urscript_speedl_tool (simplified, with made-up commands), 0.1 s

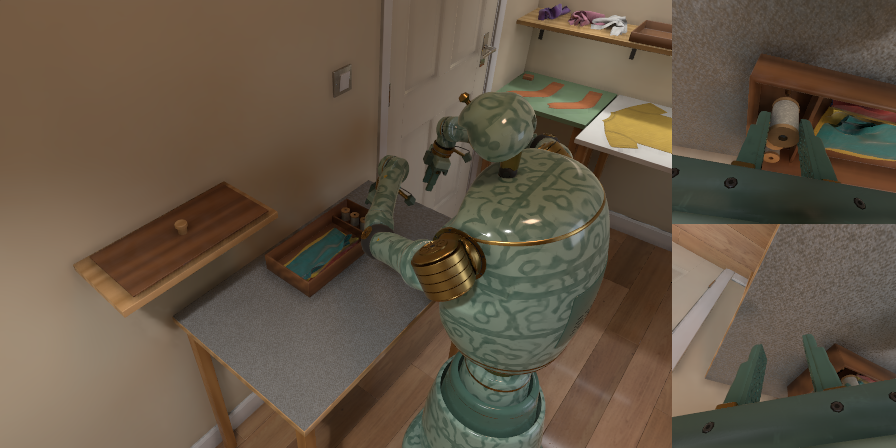R 282 971 1399, -27 96 -1, 5 1 -100, 39. L 100 1013 1290, -22 95 20, -68 0 -74, 29. Base. Camera 1106, -2 63 78, 100 3 0

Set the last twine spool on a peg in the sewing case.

right: speedl(in_tool([0.000, 0.000, 0.000, 0.00, 0.00, 0.00]), a=5)
right: rq_move(164)
left: speedl(in_tool([0.010, 0.000, 0.046, 0.00, 0.00, 0.00]), a=5)
left: rq_move(199)
set_base([0.000, 0.000, 0.00])
